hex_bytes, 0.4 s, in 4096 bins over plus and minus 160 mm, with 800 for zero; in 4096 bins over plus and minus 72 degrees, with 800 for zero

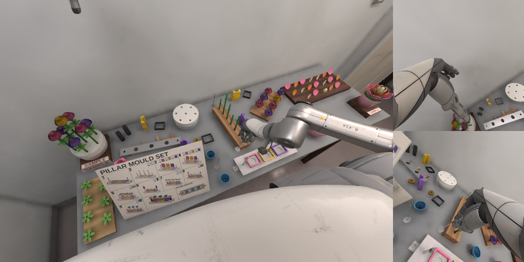R 211 611 350, -3 100 5, -50 -6 87, 0, tips 17 42 134, 17 59 135, 7 47 76, -10 44 68. L -264 140 455, 0 100 0, 32 0 -95, 104, tips 9 10 133, 25 -112 135, 6 -113 135, -11 -113 131. Base. Head -19 57. Camera 782, 0 84 54, 100 0 0

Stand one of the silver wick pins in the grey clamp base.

40C6686DB8027E89B0FFF8008008008008008008008008008008008008048057FE800800800000800800800800800800800800800800800800800800800800800
